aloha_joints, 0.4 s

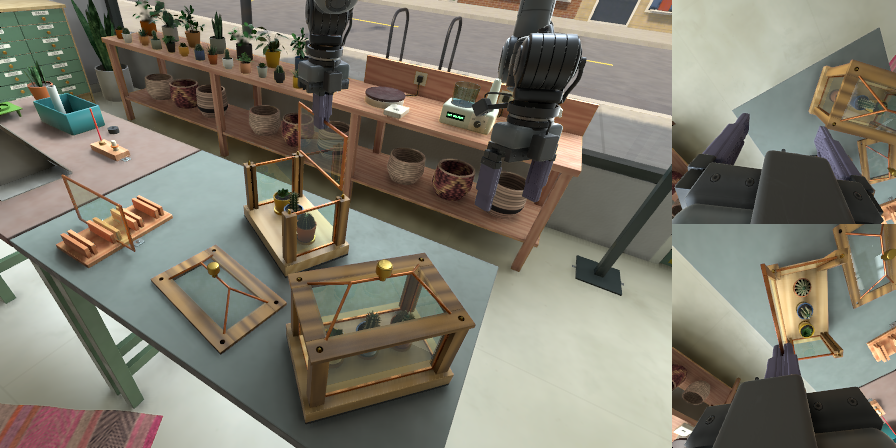R joints 67 34 -120 137 -74 -44 160, 165 -164 300, 0 0 -100, 52 -85 0, 3. L joints -2 8 -22 110 3 -98 40, 421 159 296, 15 6 -99, 35 -94 0, 94. Torso joints 772. Base. Camera 922 -158 607, -79 5 -61, 0 100 8
[-0.028, 0.142, -0.375, 1.918, 0.060, -1.718, 0.693, 1.00, 1.171, 0.591, -2.093, 2.395, -1.283, -0.771, 2.801, 0.03, 0.772, 0.000, 0.000, 0.000]

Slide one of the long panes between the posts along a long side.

[-0.028, 0.142, -0.376, 1.918, 0.060, -1.718, 0.694, 1.00, 1.143, 0.600, -2.101, 2.360, -1.246, -0.805, 2.746, 0.00, 0.772, 0.000, 0.000, 0.000]
